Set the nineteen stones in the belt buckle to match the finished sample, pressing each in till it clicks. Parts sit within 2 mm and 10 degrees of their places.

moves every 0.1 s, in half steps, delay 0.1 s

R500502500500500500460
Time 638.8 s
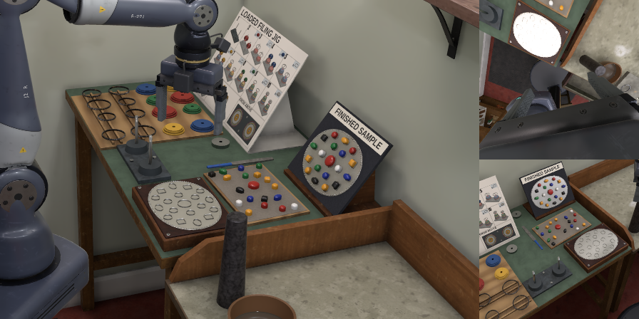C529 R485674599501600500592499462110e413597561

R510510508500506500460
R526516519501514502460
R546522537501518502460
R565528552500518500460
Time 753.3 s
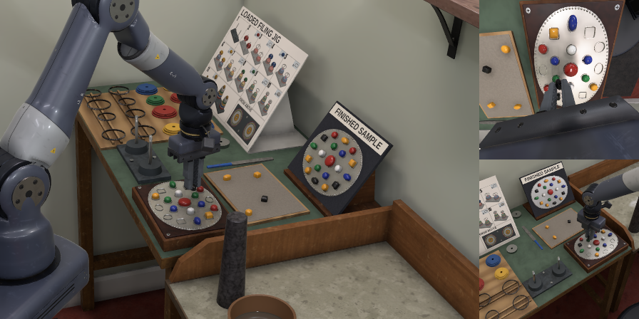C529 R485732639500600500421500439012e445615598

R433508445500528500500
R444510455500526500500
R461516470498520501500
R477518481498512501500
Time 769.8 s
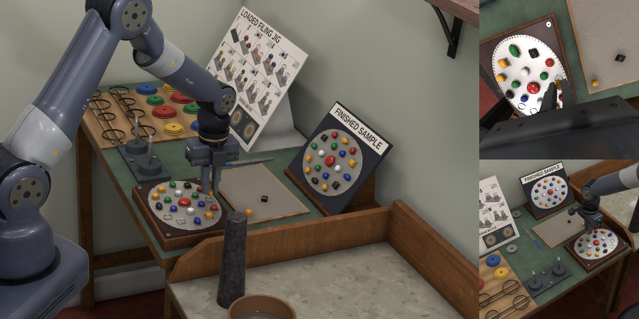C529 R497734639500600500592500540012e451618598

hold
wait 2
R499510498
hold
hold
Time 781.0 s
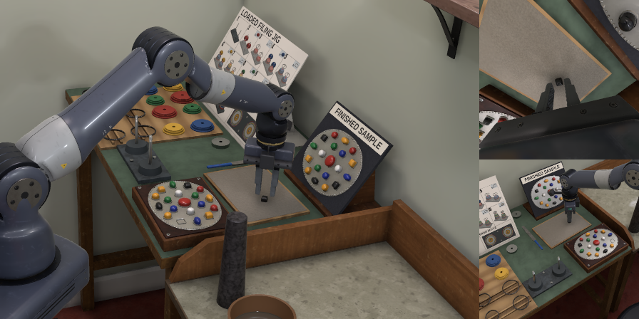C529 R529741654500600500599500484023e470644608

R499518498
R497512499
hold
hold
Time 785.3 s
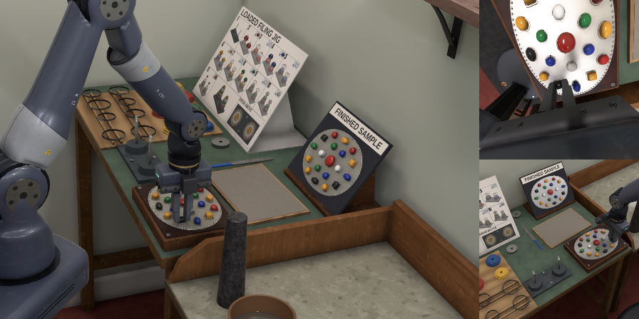C529 R483738614500600500592500540014e445610587

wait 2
R500514500
R500510500500500500514
R500510500500500500505
hold
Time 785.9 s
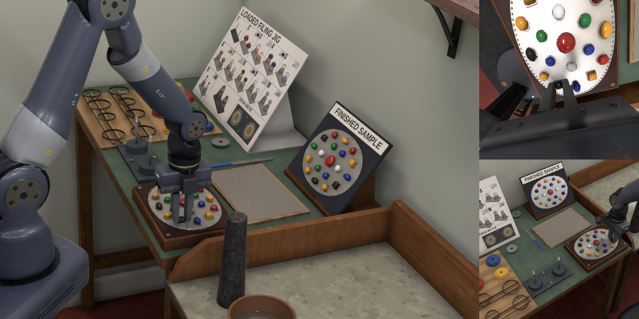C529 R483738614500600500591500540021e445610587

R499506498
R499502498
R499492498
R500480500
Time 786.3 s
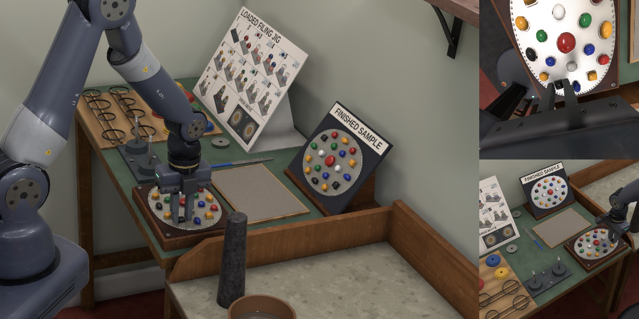C529 R483738614500600500591500540019e445610587

R497470499500510500500
R494464499500520500540
R491456496500528500540
R487450498500532500540
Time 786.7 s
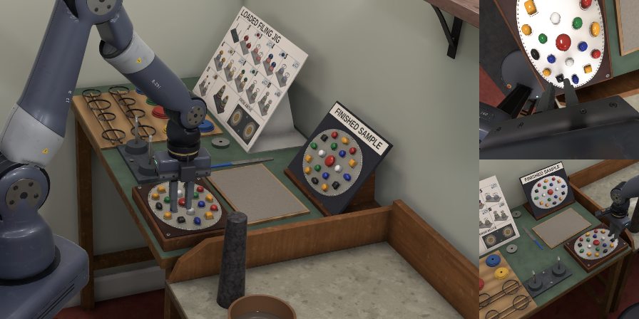C529 R482729614500600500595500531025e440607583

R485444498500534500540
R483442496500534500540
R481440495500536500540
R479442497500536500540
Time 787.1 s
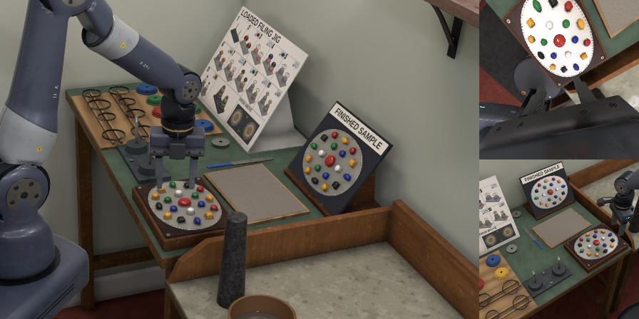C529 R478716614500600500600500506061e430602576

R479444497500534500540
R481448495501532502536
R483456496499528503500
R485464498498524501500
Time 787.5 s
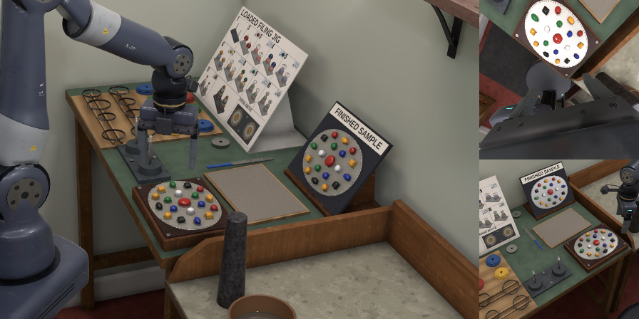C529 R474702613500600501598500480097e420599569

R492482498500514500500
R497498499
hold
hold
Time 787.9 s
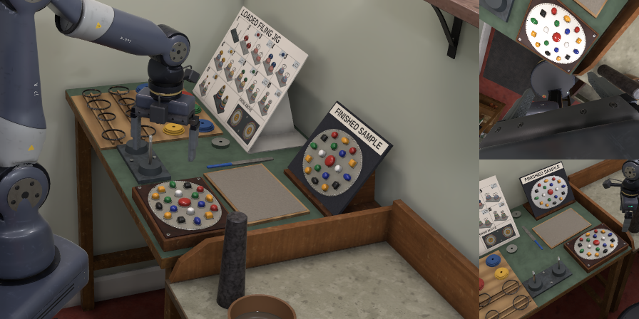C529 R472698613500600500596500472110e416598566

hold
hold
hold
hold
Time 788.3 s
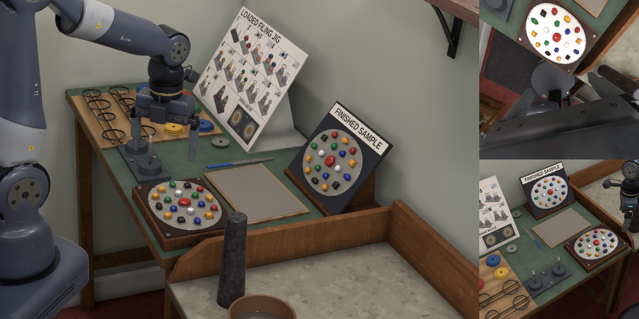C529 R472698613500600500596500472110e416598566

hold
hold
hold
hold
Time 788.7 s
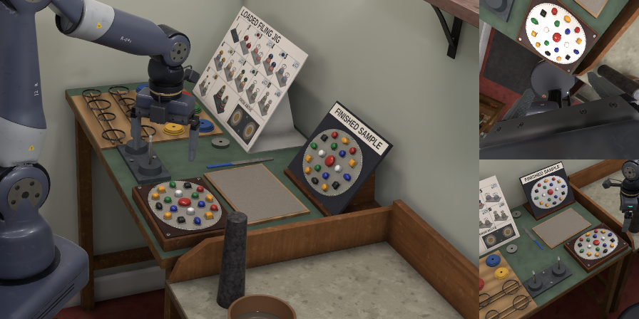C529 R472698613500600500596500472110e416598566

done
